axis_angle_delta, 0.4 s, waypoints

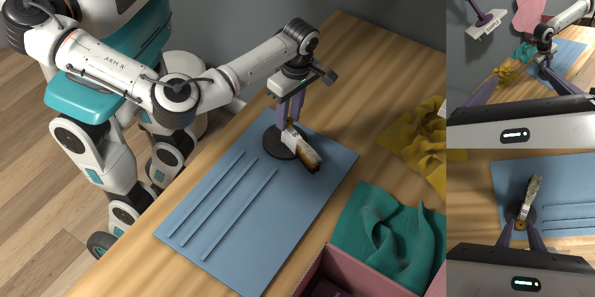R 487 40 98, 0 0 -100, -36 -93 0, 35. L 437 252 387, 62 -51 -60, -73 -65 -21, 128. Camera 728 -759 1041, -29 54 -79, 89 46 0

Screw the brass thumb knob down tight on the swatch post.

right position: 0.0 0.0 0.1; rotation: 0.00 0.00 1.00 55.0
left position: 0.0 0.0 0.0; rotation: 0.02 0.09 1.00 0.1
